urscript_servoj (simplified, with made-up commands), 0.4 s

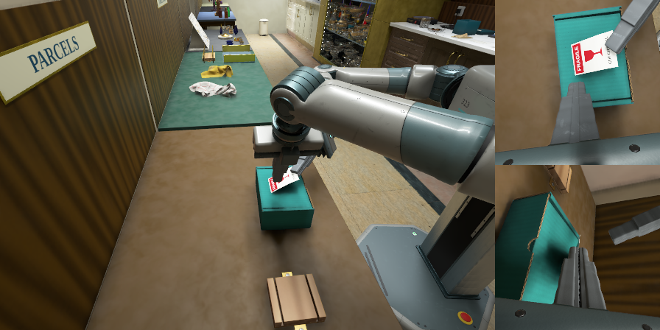R joints 84 29 -89 121 -157 43 -4, 630 111 903, 57 75 -32, 44 5 90, 0. L joints 115 38 -107 81 -56 75 -44, 691 189 946, 5 -37 -93, -99 -12 0, 0. Torso joints 513. Base. Camera 744 672 1338, 3 -80 -60, -100 -4 0
right: servoj([1.4620, 0.5147, -1.5569, 2.1201, -2.7401, 0.7524, -0.0721])
right: rq_move(255)
left: servoj([2.0025, 0.6652, -1.8710, 1.4180, -0.9738, 1.3130, -0.7759])
left: rq_move(255)
set_torso([0.513])
set_base([0.000, 0.000, 0.0000])

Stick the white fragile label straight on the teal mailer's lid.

right: servoj([1.4626, 0.5189, -1.5570, 2.1203, -2.7381, 0.7490, -0.0741])
set_base([0.000, 0.000, -0.0002])
